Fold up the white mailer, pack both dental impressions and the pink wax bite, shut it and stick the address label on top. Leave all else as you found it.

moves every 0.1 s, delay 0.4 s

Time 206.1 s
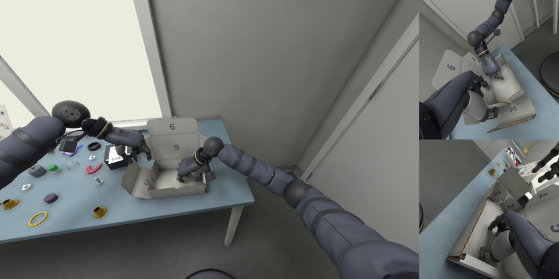C540 R478632339499600508400500491028t514516624i515575625m506544573r490540565l479539558e571602308 L435594335504600502403504476030t515485624i515422625m506456574r490460566l479461559e373569267

L470532498503499485500
L483543500504499485500
L494549501504500486500
L506543503503500489500
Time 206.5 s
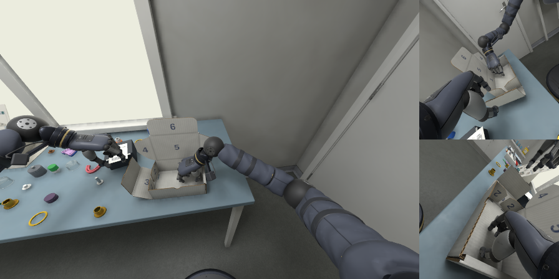C540 R478632339499600508400500491028t514516624i515575625m506544573r490540565l479539558e572602309 L413598332529595508408530475027t515482624i515424625m506456574r490460566l479461560e367569249

L515532504501500493500
L522516504e503507504
L526504505500500499500
L527494505
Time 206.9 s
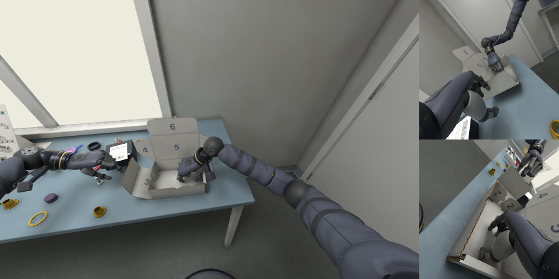C540 R478632339499600508400500491028t514516624i515575625m506544573r490540565l479539558e572602309 L409614332546588513415548476028t515483624i515423625m506456575r490460566l479461560e367575246

L526490505
L526489505i499499500
L528492505
L529495505
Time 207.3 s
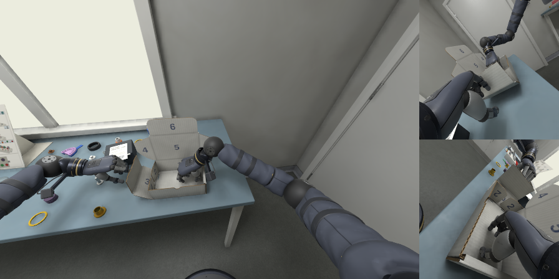C540 R478632339499600508400500491028t514516624i515575625m506544573r490540565l479539558e572602309 L420618333550586514418552477028t515483624i515424625m506456575r490460566l479461560e369579248

L529498505
L529502506500501501500e504502511
L527504507499501502500i500498500
L524505507499501505500
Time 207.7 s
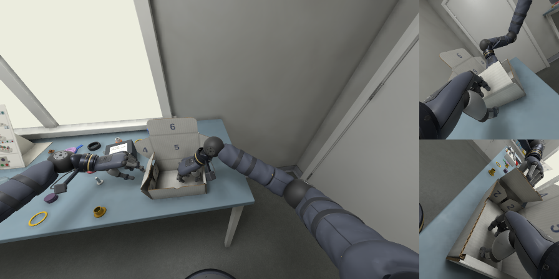C540 R478632339499600508400500491028t514516624i515575625m506544573r490540565l479539558e571602309 L432614335550586514418552477028t515483624i515424625m506456575r490460566l479461560e370580250

L519507507498502508500
L514506506497504512500
L508504504496505514500
L504502503498504510500
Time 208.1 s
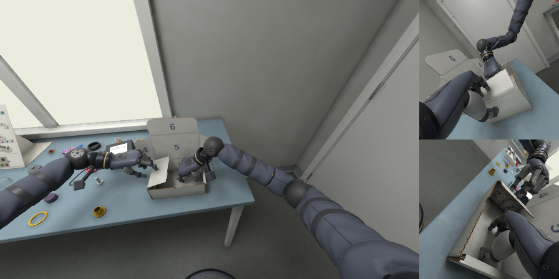C540 R478632339499600508400500491028t514516624i515575625m506544573r490540565l479539558e571602309 L442614337548587513416550477028t515483624i515423625m506456575r490460566l479461560e371581254

Lt500495500i501503500m500500499r500500499
Lt500491499i501507499m500500497r500500498l500500498
Lr500500497
Lm500500497r500500497l501500497
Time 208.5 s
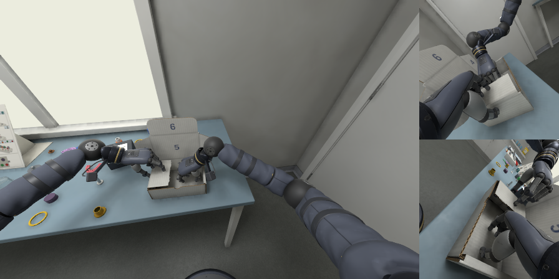C540 R478632339499600508400500491028t514516624i515575625m506544573r490540565l479539558e572602309 L446616338533594507408534480031t516486624i515422625m506456575r490460566l479461560e374580262

Li500504500m500500497r500500497
Lm500500497l501499498
L500503502499500503500r500499498l500499499
L499505502498500505500r500499500
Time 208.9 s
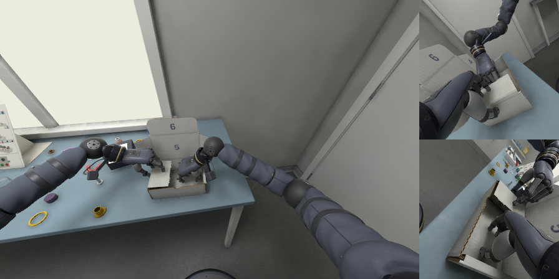C540 R478632339500600508400500491028t514516624i515574625m506544573r490540565l479539558e572602309 L446616338532595507407532481028t516484624i516426625m506456572r490460564l478461558e374579263

L499506503498500507500m500500501
L498506503499500507500t500493499
L498506502499500506500t499492499i500505499
L497507502498500505500
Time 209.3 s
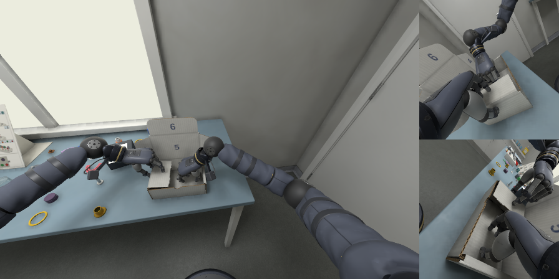C540 R478632339500600508400500491028t514516624i515575625m506544573r490540565l479539558e572602309 L446616338529596506406530481027t516483624i515427625m506456569r490459561l479460556e374579263

L497507502499501504500i501506499
L498506502499501503500t500496500i501506499
L498506502499500502500
L498505502t501496500
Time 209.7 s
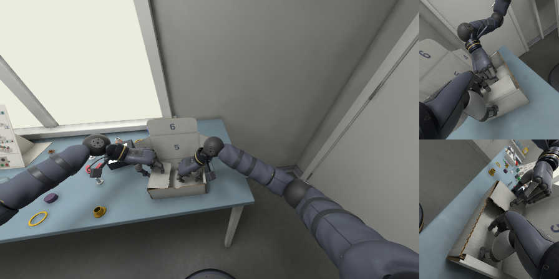C540 R478632339499600508400500491028t514516624i515575625m506544573r490540565l479539558e571602309 L445618338520598504404521480022t516479624i515428625m506456570r490459562l479460556e375578265

L498505502i500505500l500500501
L497505502t501496500
L497505502500500498500t501496500i500505500
L497504502501500496500t500495499i500505499
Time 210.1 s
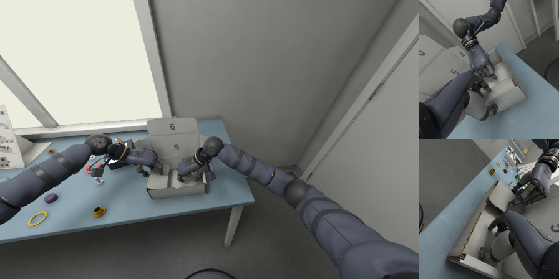C540 R478632339499600508400500491028t514516624i515575625m506544573r490540565l479539558e571602309 L444620338516599503403517481018t515477624i516430624m506456570r490459562l479460556e375577266

L497503502501500495500t500495499i500505499
L496503502501500495500i500506499
L496503502501500494500
L495503502501500494500
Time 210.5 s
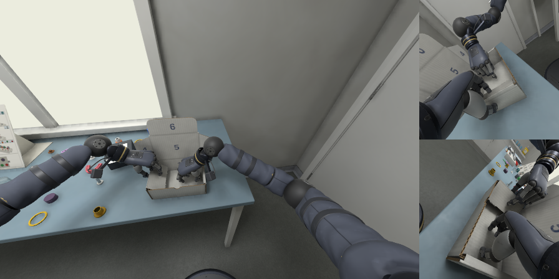C540 R478632339499600508400500491028t514516624i515575625m506544573r490540565l479539558e571602309 L443621338518598503404519481015t516474624i516432625m506456570r490459562l479460557e375578266

L495504502501500494500i501507499
L496504502501500495500
L496504502500501496500
L496504502500502496500
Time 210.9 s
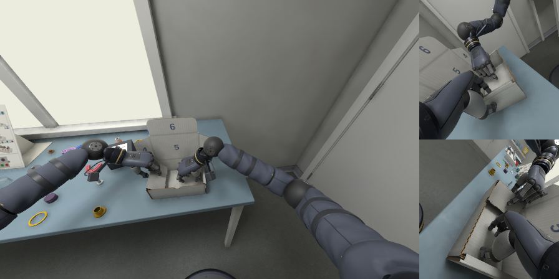C540 R478632339499600508400500491028t514516624i515575625m506544573r490540565l479539558e571602309 L443621338526596505405527482013t516472623i515432625m506456570r490459562l479460557e374580263

L497505502500502496500
L497506501500501497500i501509498
L497507501
L497508501500501499500
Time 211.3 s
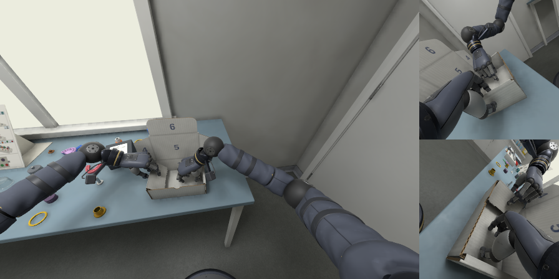C540 R478632339499600508400500491028t514516624i515575625m506544573r490540565l479539558e571602309 L442622338533594506407533483012t516471623i515430626m506456570r490459562l479460557e374581262

L497510501
L497511501499500500500e500500500
L497512501
hold
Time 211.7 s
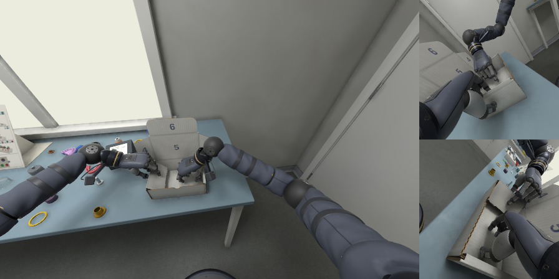C540 R478632340499600508400500491028t514517624i514575625m506544573r490540565l479539558e571602309 L442622338537593507408538485013t516471623i515431625m506456569r490459562l479460557e375583261

L496511501t500497500i501507499
hold
Lt500496501i504507500
Lt500490501i504506501
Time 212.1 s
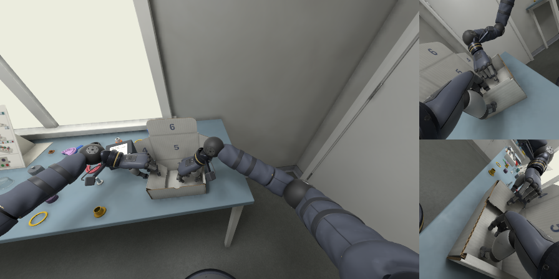C540 R478632340499600508400500491028t514517624i514576625m506544573r490540565l479539558e571603309 L442622338537593507409538486013t516471623i515431625m506455568r490459562l479460557e374583262

Lt498492502
Lt497490500i503507500
Lt498483497i503510499
Lt500475492
Lt499476492
hold
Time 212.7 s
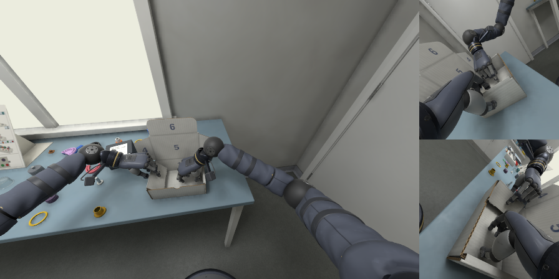C540 R478632340499600508400500491028t514516624i514575625m506544573r490540565l479539558e571603309 L441622338537593507409538485011t515468626i519430628m506455568r490459562l479460557e374582262

hold
hold
Lt501485495i495520494m500502504r500501503l500501502
Lt503474489i497531488m500502502r499500500l501500500
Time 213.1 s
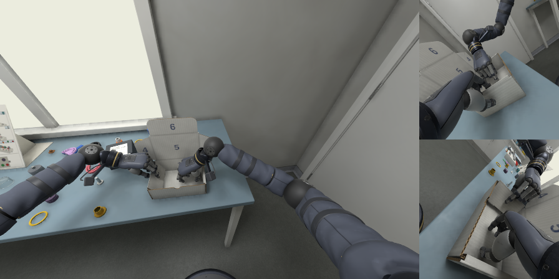C540 R478632340499600508400500491028t514516624i514575625m506544573r490540565l479539558e571603309 L441622338537593507408537485005t514463626i522432628m506454569r490459562l479460557e374582261

Lt504464482i501539482m500501499r499500497l500500498
Li504536484m500500498r500500497l501499498
Li503534484m500500498r500500497l501500498
Lt504465483m500500498r500499497l501499498
hold
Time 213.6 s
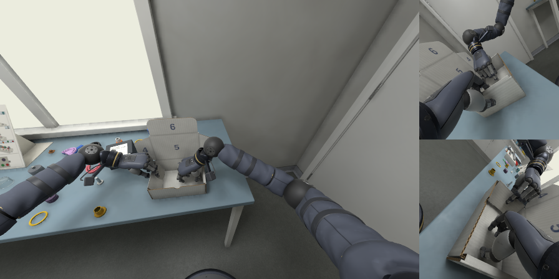C540 R478632340499600508400500491028t514516624i514575625m506544573r490540565l479539558e571603309 L441622338537593507408537485003t514463626i518436627m506454569r490459562l479460557e374582261

Lr500499497l500500498
Lm500501499l500500498
hold
Lt503468485i504533485r500499499l500499498
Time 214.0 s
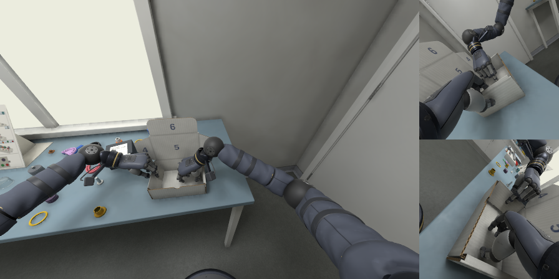C540 R478632340499600508400500491028t514516624i514575625m506544573r490540565l479539558e571603309 L441623338537593507408537485003t514462625i517436627m506452566r490459559l479459554e374582261

L501510503t502471487i503530487
L501512503t501473489i503528489
L501514502t504474490i503527490m500502499r499499499
L501516502t504475490i502525490
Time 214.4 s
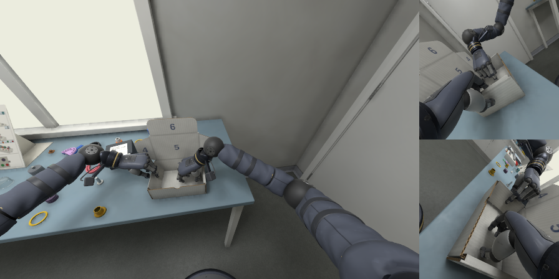C540 R478632340499600508400500491028t514516624i514575625m506544573r490540565l479539558e571603309 L441623338537593507408537485003t514462625i517436627m506452566r490458557l479459552e374582261

L501518502t504476491i503525491
L501520503t504477491i503524491
L501520502497500503500t503477491
L502521502497500507500
L503521502496501509500t503478492i502523492
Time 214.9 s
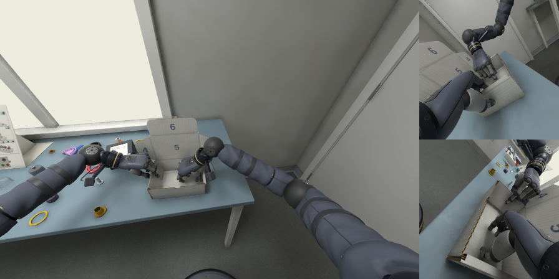C540 R478632340499600508400500491028t514516624i514575625m506544573r490540565l479539558e571603309 L441623338537593507408538485003t514462625i516436627m506452565r490457556l478458551e374583262

L503521502496501509500
L503522502496500509500i501521492m501502500
L503522502496500509500
L502522502496500509500m500502500
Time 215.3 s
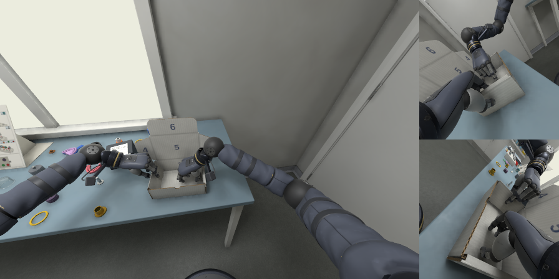C539 R478633340499600508400500491028t514516624i514575625m506544573r490540565l479539558e571603309 L441623338533594507407534485003t514462625i517437626m506452564r489457556l478458551e374582263

L502523502496500509500
L502522502496500506500
hold
Li502513495
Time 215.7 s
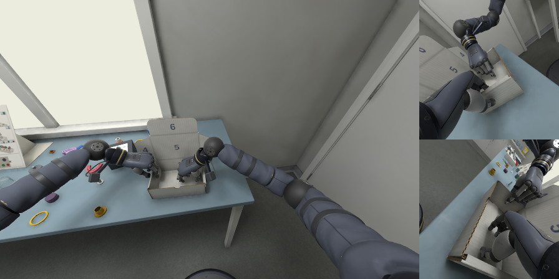C539 R478633340499600509400500491028t513516624i514575625m506544573r490540565l479539558e571603310 L441623339521598506404521484000t514462625i517441625m507453562r489457556l478458551e375580265

hold
hold
R501511502499500498500
R501508501
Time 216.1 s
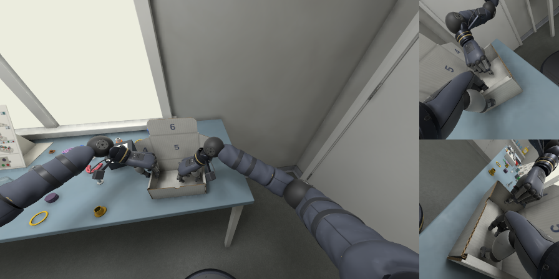C539 R478632340499600509400500491028t513517624i514575625m506544573r490540565l479539558e571603309 L442624339512599504402512484000t514463625i516445624m506454561r489457556l478458551e375578268

R500504501499500499500
R499499501i501502501
R499486501i501502500
R497471501500499499500t501499500m500500501r500500501l500500501
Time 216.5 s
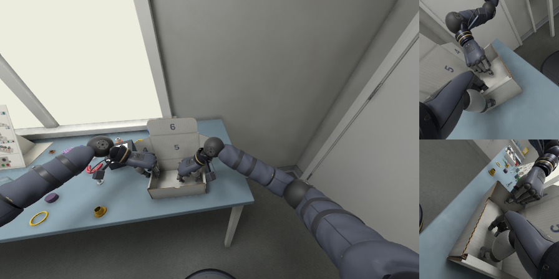C540 R478632340499600509400500491028t513517624i514575625m506544573r490540565l479539558e571603309 L442624339512599504402512484000t514463625i516445624m506454560r489457556l478458551e375578267

R495464498503499502500i500501500
R494465495506499506500
R494466494507499508500
R493469494507498508500
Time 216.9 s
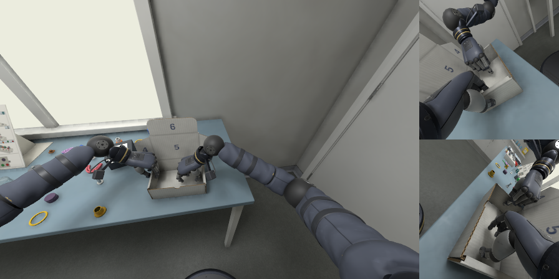C540 R478628339500600508400500491030t515516624i515578625m506544573r490540565l479539558e572602310 L442624338512599504402512484000t514463625i516445624m506454560r489457556l478458551e375578267

R495481498504499505500
hold
hold
R499503503
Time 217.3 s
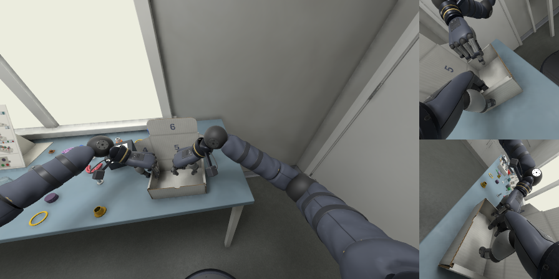C540 R475610335489598519401492488031t515515624i515579626m506544574r490541566l479539559e572598312 L442624338512599504402512484000t514463625i516445624m506454560r489457556l478458551e375578267

hold
hold
Ri500501500
Rt515508501i501510500m500500506r500499501
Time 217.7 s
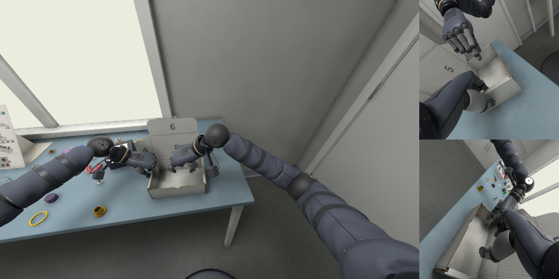C540 R475608335488597520401490488031t515515624i515579626m506544574r490541566l479539559e573597312 L442624338512599504402512484000t514463625i516445624m506454561r489457556l478458551e375578267

Rt540527494i503527496m499510532r500498515l501498505
Rt552549478i506548484m497553551r496523547l497507528
Rt537564461i508546479m498597528r492575548l487541544
Rt501565454i509535478m500597494r492604512l477575525
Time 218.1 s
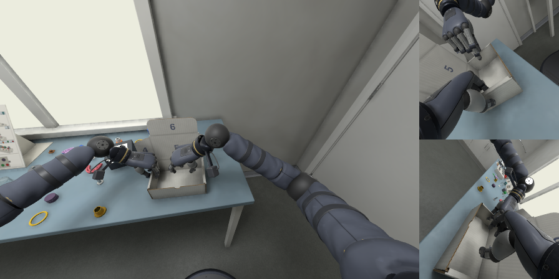C540 R475609335488597520401490488031t519516624i515581626m506543575r490540566l479539559e573598312 L442624338512599504402512484000t514463625i516445624m506454561r489457556l478458551e376578267

Rt485544468i506516487r496580484l483572500
Rt489518486i503504496m501511492r501527487l494535490
Rt496501501i497488510m500492506r501502498l500511492
Rt498485511i491460525m499459519r501479513l500497502
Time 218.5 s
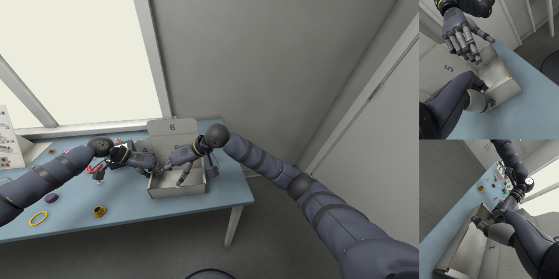C540 R475609335488597520401490488036t572583589i523635606m504633618r483608620l464576605e573598312 L442624338512599504402512484000t514463626i516445624m506454561r489457556l478458551e376578267

Rt489472514i492429525m500415501r504430510l507462511
Rt477460508i496424512m501410465r506407476l516429492
Rt469457496i499451501m502442450r506429451l517434466
Rr503472454l519469457
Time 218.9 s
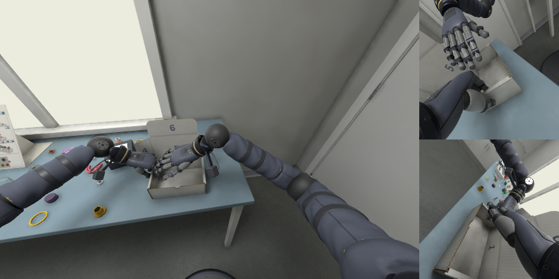C540 R475609335488597520401490488017t558598580i522626613m504634617r483633608l459615593e573598312 L442624338512599504402512484000t514463626i516445624m506454561r489457556l478458551e376578267

Rt487485495
Ri500498499m500499496r500500494l500500492
R497502503500500501500t499498499i500497499l500500497
R486502497504500506500t497497498i500495499
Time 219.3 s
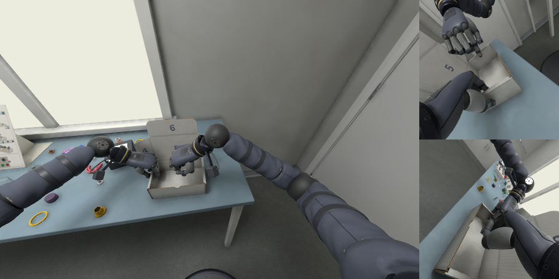C540 R475609335488597520401490488000t528551584i517555627m506545578r490540573l478540569e573598312 L442624338512599504402512484000t514463626i516445624m506454561r489457556l478458551e376578267

R475502490507499511500
R469502485509499513500
R468502486509500513500
R468502487509500513500
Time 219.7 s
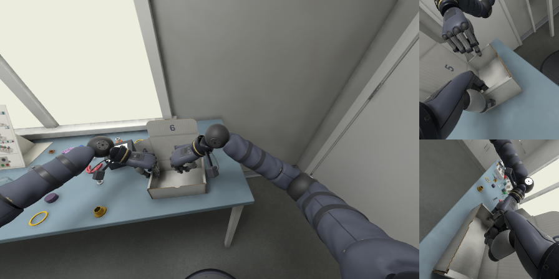C540 R473608334484596522402487488000t523546581i517551626m506544574r490540567l478539560e572599311 L442624338512599504402512484000t514463626i516445624m506454561r489457556l478458551e375578267

R469503489508500511500
R472506492506500509500
R474509496504499506500
R476511500
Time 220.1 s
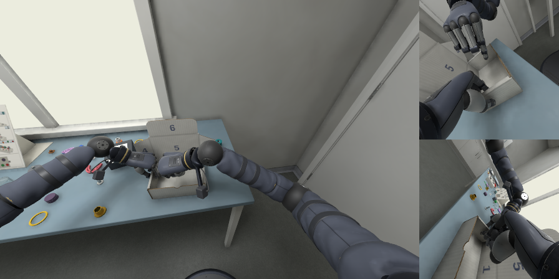C540 R461608328469589533405472485000t521544580i517547624m506544574r490540567l478539560e569605308 L442624338512599504402512484000t514463626i516445624m506454561r489457556l478458551e376578267

R479511502500499501500
R487508503
hold
R499502503
